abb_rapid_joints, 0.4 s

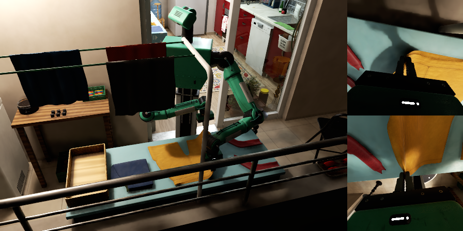R joints 44 -4 -94 107 47 -97 84, 238 174 906, -5 10 -99, 41 -91 -12, 5. L joints 38 34 -53 92 45 -98 66, 569 247 863, -3 12 -99, 41 -90 -12, 8. Torso joints 770. Base. Camera 1677 205 2013, -80 -14 -58, -18 98 1
T_ROB_R: MoveAbsJ [43.9,-4.5,-93.5,107.4,46.5,-96.6,84.0], vmax, fine, tool0;
T_ROB_R: g_MoveTo 4.6;
T_ROB_L: MoveAbsJ [38.1,34.1,-52.9,91.7,45.2,-98.2,66.5], vmax, fine, tool0;
T_ROB_L: g_MoveTo 7.8;
Set_torso [770.4];
Set_base [0.0,0.0,0.0];

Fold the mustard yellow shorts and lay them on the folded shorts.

T_ROB_R: MoveAbsJ [45.4,1.3,-89.7,114.7,49.5,-97.5,83.1], vmax, fine, tool0;
T_ROB_R: g_MoveTo 0.0;
T_ROB_L: MoveAbsJ [40.8,30.9,-54.3,90.6,43.8,-102.2,68.1], vmax, fine, tool0;
T_ROB_L: g_MoveTo 6.2;
Set_base [0.0,0.3,0.0];
